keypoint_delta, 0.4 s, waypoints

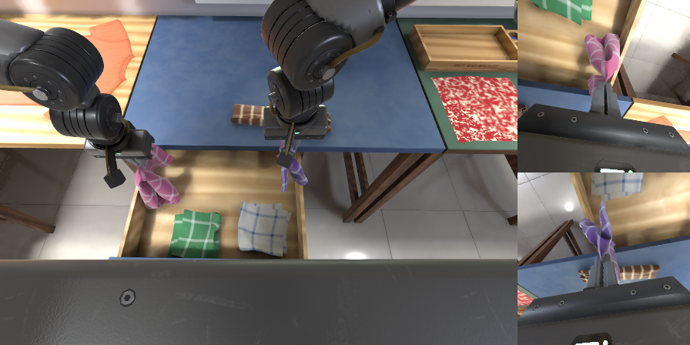R 72 464 319, 7 98 20, -100 6 2, 3. L -278 512 304, -7 98 19, -100 -7 0, 2. Base. Head 0 62. Camera 1357, 0 88 47, 100 0 0

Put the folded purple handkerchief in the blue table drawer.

R491548492510499497501501500 L500500500496500500505501500 E499500
